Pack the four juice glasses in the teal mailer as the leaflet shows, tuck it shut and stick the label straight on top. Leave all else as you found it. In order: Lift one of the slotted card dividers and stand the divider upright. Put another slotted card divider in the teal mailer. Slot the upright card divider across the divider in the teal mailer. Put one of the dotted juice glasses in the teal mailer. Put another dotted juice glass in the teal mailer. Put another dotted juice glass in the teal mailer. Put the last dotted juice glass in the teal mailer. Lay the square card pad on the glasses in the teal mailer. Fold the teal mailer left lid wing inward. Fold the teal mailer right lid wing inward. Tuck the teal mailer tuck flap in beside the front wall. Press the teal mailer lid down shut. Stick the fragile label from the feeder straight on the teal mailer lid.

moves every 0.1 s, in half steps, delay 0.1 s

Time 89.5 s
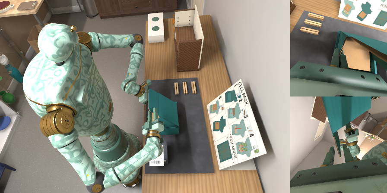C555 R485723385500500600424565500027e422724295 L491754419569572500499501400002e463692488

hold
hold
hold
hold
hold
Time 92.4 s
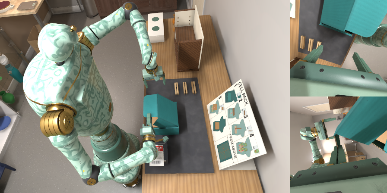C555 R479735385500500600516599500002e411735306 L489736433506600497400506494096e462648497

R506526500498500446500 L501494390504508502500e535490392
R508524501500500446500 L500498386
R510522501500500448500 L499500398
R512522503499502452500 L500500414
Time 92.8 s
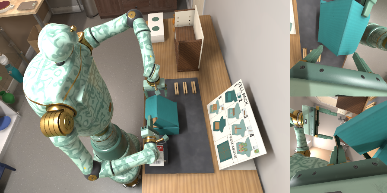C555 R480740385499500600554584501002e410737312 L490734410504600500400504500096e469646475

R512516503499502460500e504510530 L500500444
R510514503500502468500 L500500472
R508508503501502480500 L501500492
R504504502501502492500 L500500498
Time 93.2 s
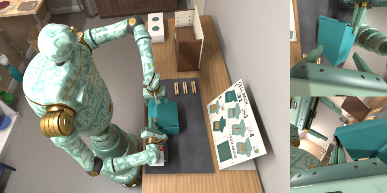C555 R482743385500500600575566500002e411739317 L490734400504600500400504500096e471648463

hold
R502500500500500500500
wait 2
L500516500500502500493
L500532500
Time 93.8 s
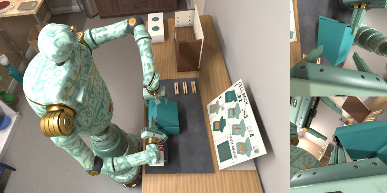C555 R483744385500500600577564500002e411739318 L490734399505600500400505500096e471648463

L502542500500502500500
L502542500500502500494
L500540500
R502500502500500500514 L500534502
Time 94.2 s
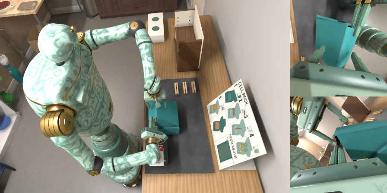C555 R483744385500500600577564500002e411739318 L490742399504600500400504501083e472653462

L500520502
hold
hold
R500498496
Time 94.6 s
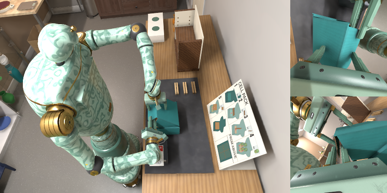C555 R483744385500500600577564500016e411739318 L490747399504600500400504502084e473656461

R500498472
R500500444500502502500
R493506425497510510500
R488512417495518518508
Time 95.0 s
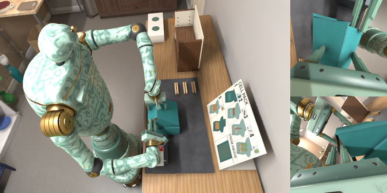C555 R483744380501500600576565499016e411738315 L490747400504600500400504501084e473656462

R480518410490528527500
R476524404488536535500 L500502500500500498488
R473526400487540539500e407478452 L500506500501500490500
R473528398487540541500e413472458 L500510500499500484500
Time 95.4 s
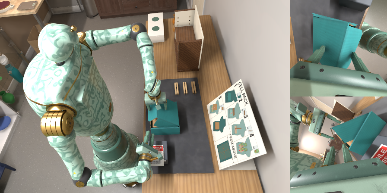C555 R479747361519509598561577481024e396735303 L490747400505600500400505502074e473656461

R477528396491540543500 L500512500499500480500
R485528401495540542500 L500512500499500478492
R496528406501540542500 L500514500500500476495
R506528410509540543500 L498516500499500478500
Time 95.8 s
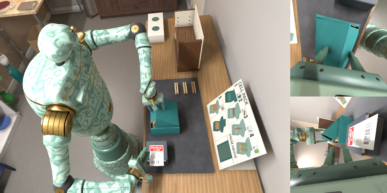C555 R475753339542525587526589462024e380728294 L490749399518598499402518501064e472655460

R513526423513536539500 L498516502501500478500
R516522435514532533500 L498516502501500478497
R515516453512524525500 L500516502501500480500
R510512467509518519500 L498516502499500484497
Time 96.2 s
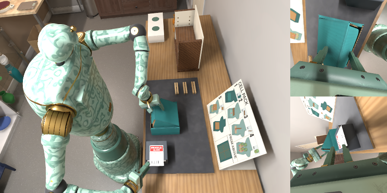C555 R477759322555533577490594467024e377723289 L489752399534594500406534501065e472655456

R507506480505510510500 L498510502499500490500
R503502492 L498506502500502496500
hold
hold
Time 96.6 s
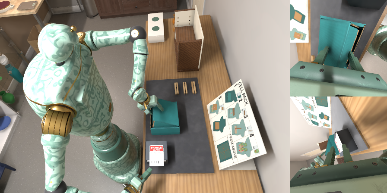C555 R479760317558534574479594473024e377722287 L489754399542591499409542501063e472656454

hold
hold
R504504504506500494500 L502508502500500496500
R507512509515502489500 L502514502501498492503e501520492
R509518513523502484500 L500518502501498490500e502532496
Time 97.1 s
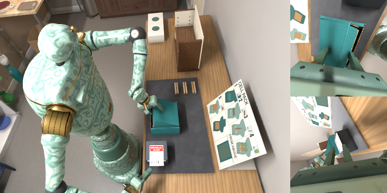C555 R479761317559532574480595475024e378723288 L489755399543590499410543502063e472656454

R511520515525500480500 L498516500501500492500e502532498
R513520515526500478500 L492512499500500502500e502524506
R513518515523502482500e539534551 L488510499499500512510e503518516
R517512521515502487500e533532550 L484506501501502518500e501510518
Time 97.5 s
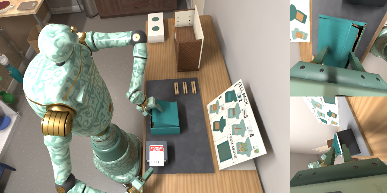C555 R482765320562510578494599492024e383732298 L488758399547588500412547501067e473662454

R520504527506500494500e527526544 L484502501501502518512e501502514
R524500532 L482502501499500516500e500500506
R522500530 L484502499499500512512
R513500517500500500500
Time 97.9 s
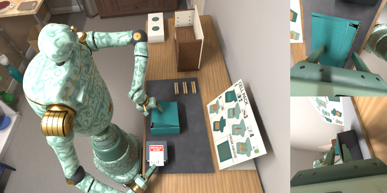C555 R486766325563500578500600500024e389737308 L485759399536593500407536501089e473663457

R504500506500500500476 L496500500
L496504500
L494510500
L492514499500500502500
